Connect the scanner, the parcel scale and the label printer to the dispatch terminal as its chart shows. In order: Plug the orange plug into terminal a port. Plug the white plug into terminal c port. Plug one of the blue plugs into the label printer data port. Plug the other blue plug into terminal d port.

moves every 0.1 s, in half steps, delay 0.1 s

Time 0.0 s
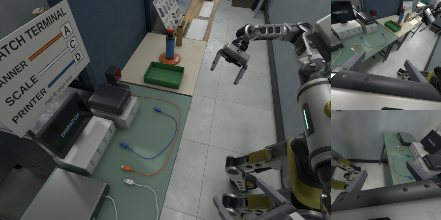C552 R562629397455549425413458526110e657611452 L544617280471550582594498534110e597646207

hold
B505500500
B516500500
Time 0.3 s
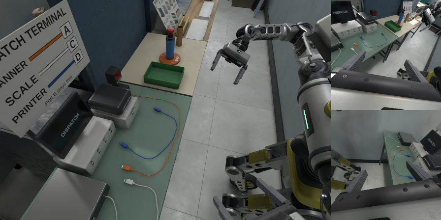C552 R562629397455549425413458526110e657611452 L544617280471550582594499534110e597646207

B531500500
B545500500
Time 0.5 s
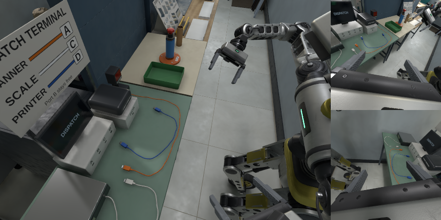C552 R558629398455549425413458526110e655611453 L541617281471549582594499534110e594646208

B553500500
B555500500
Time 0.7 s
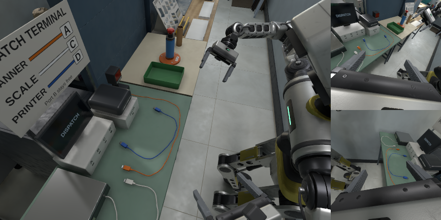C552 R548629401455549425413458526110e646611455 L530617284471550582594499534110e585646210

B551500500
B543500500
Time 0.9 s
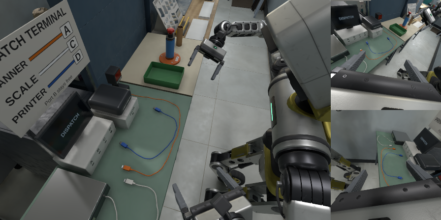C552 R533630405455549425413458526110e629611461 L515617289471550582594498534110e568646216

B530500500
B515500500
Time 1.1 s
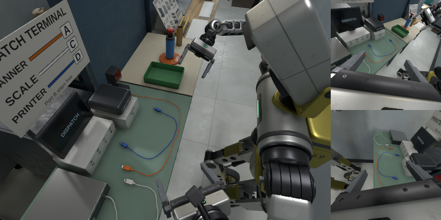C552 R527630407455549425413459526110e624611462 L509617290471550582594498534110e564646217

hold
hold
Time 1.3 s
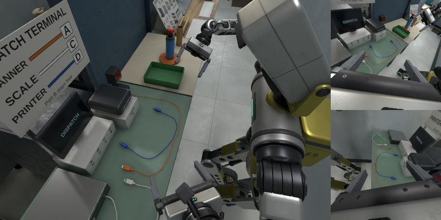C552 R525630408455549425413459526110e620611463 L507617291471550582594498534110e560646218

hold
hold
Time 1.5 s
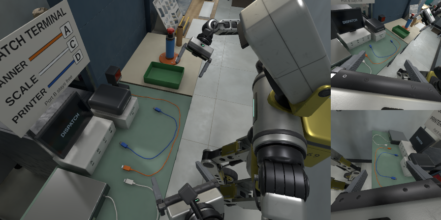C552 R526629408455549425413458526110e621611463 L508617291471550582594499534110e560646218

hold
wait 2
L500498502502502500500
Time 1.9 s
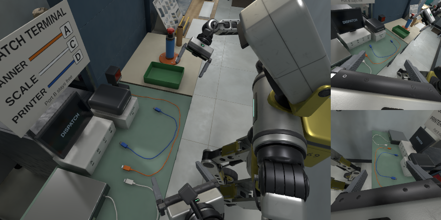C552 R525629408455549425413458526110e621611463 L508617291471550582594499534110e560646218

L499494508506504501500
L498488516511504505500
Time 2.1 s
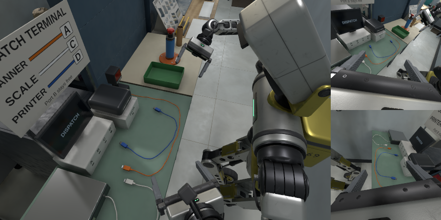C552 R525629408455549425413458526110e621611463 L508617291472549583594498533110e560646218

L496482523515506506500
L497476526519510508500
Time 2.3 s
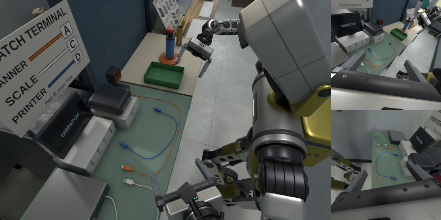C552 R525630408455549425413458526110e621611463 L507615293472544585595499532110e560646218

L493468531525512509500
L492462535531512511500
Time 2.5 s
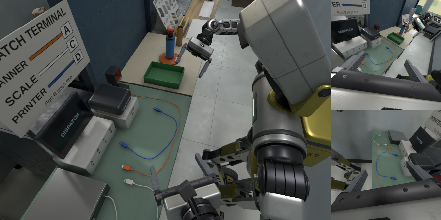C552 R525629408455549425413458526110e621611463 L507612297475536590596499527110e559647219

L492454535536510512500e491514509
L490448533540510512500e491514509
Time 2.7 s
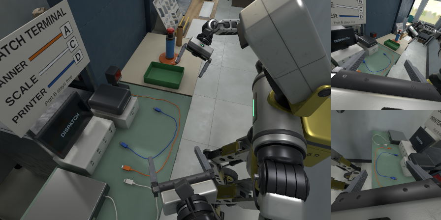C552 R525630408455549425413458526110e621611463 L506608301478524595597500523110e557648220

L483444530543508511500e487516511
L477440525547504511500e485518514
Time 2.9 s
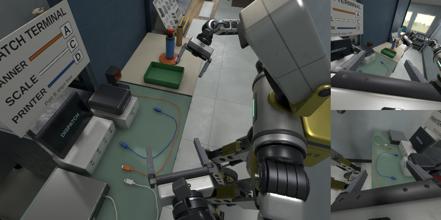C552 R525629408455549425413458526110e621611463 L505602304481508598598501519110e556649220

L472438519551500508500e484520516
L463440514553494506500e482520518
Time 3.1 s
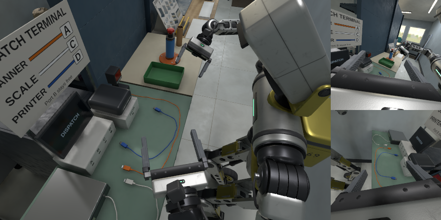C552 R525629408455549425413458526110e621611463 L502595307482489598598501518110e554651222

L454446507551488503500e480520518
L444454500550484497500e478518521
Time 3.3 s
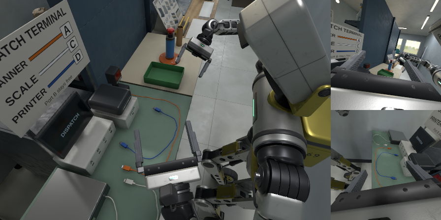C552 R525630408455549425413458526110e621611463 L497589309479470593598499521110e552653224

L433466495547480491500e476518521
L423482494543476485500e474516521
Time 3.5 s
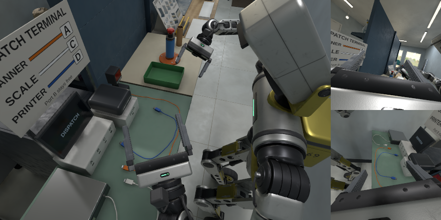C552 R525629408455549425413458526110e621611463 L491584309473454585596492526110e549654226

L415502497538472480500e474514523
L410522502529468473500
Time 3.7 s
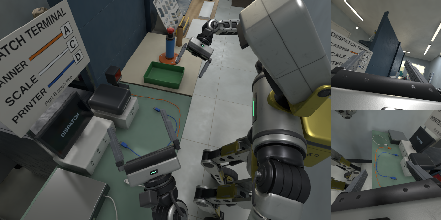C552 R525630408455549425413458526110e621611463 L482582308462444573592481533110e546656228

L408544506521466468500
L413564512512466462500e472510523
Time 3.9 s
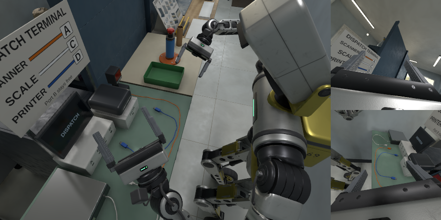C552 R525629408455549425413458526110e621611463 L472586309447442562585468542110e543657231

L420584521503468457500e472508523
L431602530493470456500e472504521
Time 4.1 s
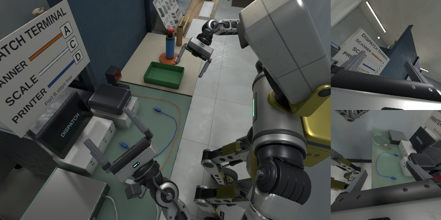C552 R525630408455549425413458526110e621611463 L462593311432449553573454550110e540659234

L443614534483474456500e472502521
L458622537477476454500e472500521
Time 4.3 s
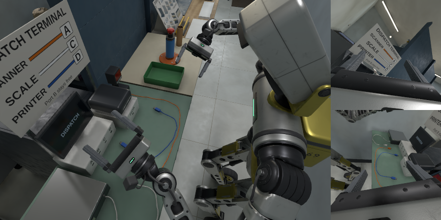C552 R525630408455549425413458526110e621611463 L455605314419463546559446560110e537660237

L474626537471480455500e472498519
L488628534463484456500e474496517
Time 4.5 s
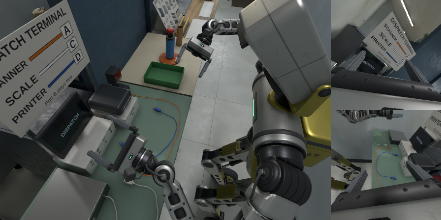C552 R525629408455549425413458526110e621611463 L451619318411482541544443570110e534660239

L499628526459488458500
L510622519457490460500
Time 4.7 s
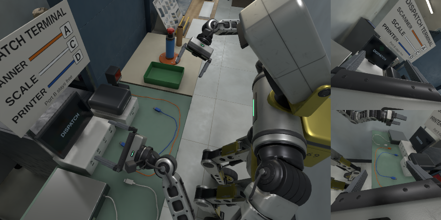C552 R525629408455549425413458526110e621611463 L450633322407502538531448580110e532660241

L520614514456492465500
L527602509456496469500
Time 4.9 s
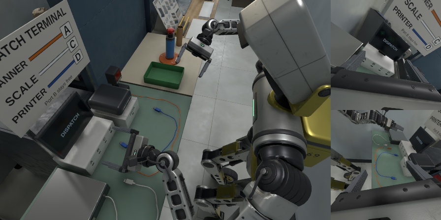C552 R525629408455549425413458526110e621611463 L452646324408521532521459589110e529659243

L530590503459498470500
L532576498463500474500e483492510
